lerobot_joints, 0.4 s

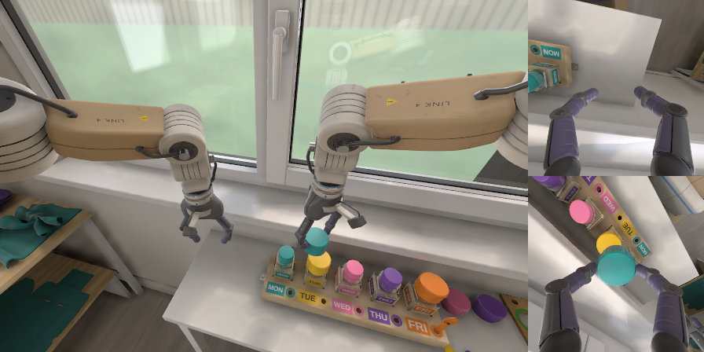R joints 113 2 -115 81 -70 26 43, 423 -104 224, -1 -1 -100, -58 81 -1, 54, tips 0 -35 146, 0 35 147. L joints 106 12 -114 83 -71 17 71, 436 157 183, 0 0 -100, 0 100 0, 54, tips 0 35 146, 0 -35 147. Torso joints 523. Base. Camera 108 4 645, 79 4 -61, 5 -100 0
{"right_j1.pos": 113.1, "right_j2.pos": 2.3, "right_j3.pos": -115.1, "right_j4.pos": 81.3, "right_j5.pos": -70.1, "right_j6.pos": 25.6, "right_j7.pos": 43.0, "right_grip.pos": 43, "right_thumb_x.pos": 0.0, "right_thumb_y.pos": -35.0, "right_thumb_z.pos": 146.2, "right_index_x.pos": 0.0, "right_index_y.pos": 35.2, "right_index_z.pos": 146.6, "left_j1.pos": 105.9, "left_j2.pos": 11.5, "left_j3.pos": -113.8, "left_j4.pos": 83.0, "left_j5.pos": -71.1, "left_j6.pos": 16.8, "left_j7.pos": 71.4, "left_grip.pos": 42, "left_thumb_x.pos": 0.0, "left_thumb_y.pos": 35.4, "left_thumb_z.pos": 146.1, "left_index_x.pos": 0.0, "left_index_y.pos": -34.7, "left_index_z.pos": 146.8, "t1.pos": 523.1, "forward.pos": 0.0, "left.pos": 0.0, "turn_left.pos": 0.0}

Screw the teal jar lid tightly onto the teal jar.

{"right_j1.pos": 106.3, "right_j2.pos": -12.1, "right_j3.pos": -120.0, "right_j4.pos": 61.6, "right_j5.pos": -67.0, "right_j6.pos": 28.4, "right_j7.pos": 37.7, "right_grip.pos": 31, "right_thumb_x.pos": 0.0, "right_thumb_y.pos": -32.0, "right_thumb_z.pos": 146.0, "right_index_x.pos": 0.0, "right_index_y.pos": 29.1, "right_index_z.pos": 145.9, "left_j1.pos": 105.9, "left_j2.pos": 11.6, "left_j3.pos": -113.7, "left_j4.pos": 83.1, "left_j5.pos": -71.1, "left_j6.pos": 16.8, "left_j7.pos": 71.4, "left_grip.pos": 42, "left_thumb_x.pos": 0.0, "left_thumb_y.pos": 35.1, "left_thumb_z.pos": 146.2, "left_index_x.pos": 0.0, "left_index_y.pos": -35.2, "left_index_z.pos": 146.4, "t1.pos": 523.0, "forward.pos": -0.1, "left.pos": 0.0, "turn_left.pos": 0.0}
